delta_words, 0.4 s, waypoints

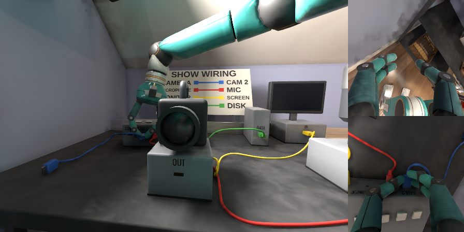R -89 107 447, -22 97 -12, -95 -24 -18, 8, tips 0 -12 143, 12 10 144, -12 17 147. L -272 388 -38, -7 71 70, 73 -44 52, 40, tips 0 29 145, 12 -28 146, -12 -28 146. Base. Camera 936, 0 12 99, 100 0 0

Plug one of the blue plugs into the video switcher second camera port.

R left 4 down 1 near 1 tipaway 3 cw 7 tipright 1 close 8t500526485i500481491m500473487 L right 0 tipaway 0 close 1t500500499i500500500m500500500 B500500500
